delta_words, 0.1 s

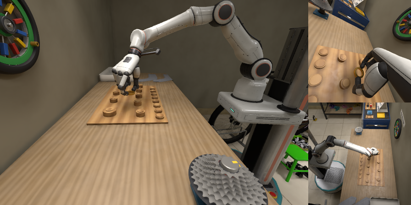R -115 239 664, -1 100 0, -45 0 -89, 21, tips 24 37 155, 24 97 156, 9 61 91, -14 59 82, -31 59 74. Base. Camera 319, 1 39 92, 100 -3 0

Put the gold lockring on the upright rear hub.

R right 28 up 8 near 49 ccw 1 close 15t501505499i500496499m500501498r499501498l500500500 B500500500
